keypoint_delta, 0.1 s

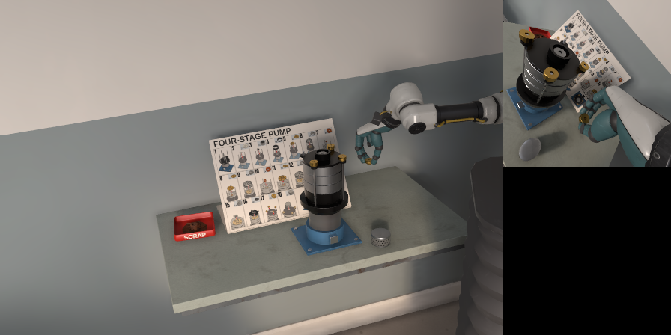R 282 647 1370, -1 100 0, -66 -1 75, 13, tips 14 31 124, 24 60 126, 6 59 125, -10 43 56, -22 42 51. Base. Camera 880, -4 43 90, 100 9 0

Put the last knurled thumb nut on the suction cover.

R471443500493501511510501489t502514496i498491497m500496498r500500500l501499500 B500500500
